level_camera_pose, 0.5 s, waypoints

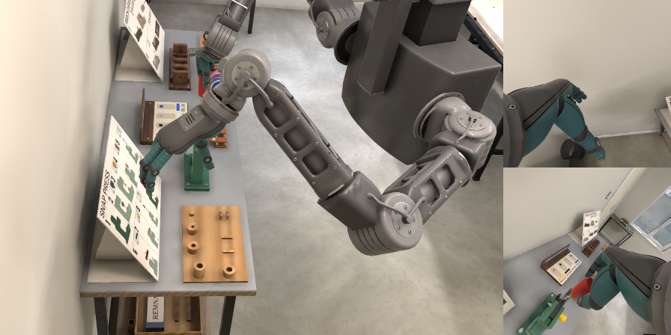R -36 951 1481, 0 100 0, -30 0 95, 25, tips 15 19 124, 15 75 126, 6 44 73, -10 40 65. L -49 677 754, 0 100 0, 90 0 43, 96, tips 15 12 123, 21 -106 124, 4 -106 125, -13 -107 122. Base. Camera 1319, 8 65 75, 99 -12 0
R491738620500600500470500595025t500500500i500500500m500500500r500500500 L488669438500600500590500543096t500500500i500500500m500500500r500500500 B500500500

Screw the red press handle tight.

R491738620500600500447500585013t500507500i500491500m500500502r500500502 L488670438
